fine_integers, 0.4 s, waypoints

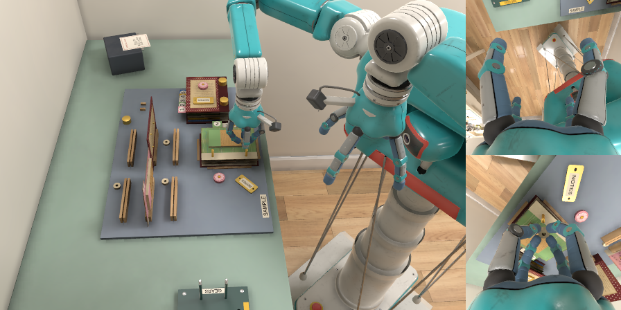R 268 -377 94, 0 0 -100, 79 -61 1, 16, tips 0 -14 123, 15 0 123, 0 15 123, -14 0 123. L 352 -36 397, 0 0 -100, 0 -100 0, 126, tips 0 73 123, 73 0 123, 0 -73 123, -73 0 123. Base. Camera 797 151 883, -45 -48 -75, -76 65 3
26782,-37673,9406,28153,13809,39,1585,0,-1411,12314,1524,0,12286,0,1514,12298,-1412,0,12287,35185,-3567,39650,31407,2,-28,12610,0,7273,12312,7278,0,12309,0,-7278,12309,-7280,0,12308,0,0,0

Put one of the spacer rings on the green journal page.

26689,-37231,8864,28152,13810,44,1340,0,-1312,12219,1421,0,12225,0,1408,12291,-1321,0,12227,35167,-3566,39653,31406,2,-32,12610,0,7273,12312,7278,0,12309,0,-7278,12309,-7281,0,12308,82,0,0
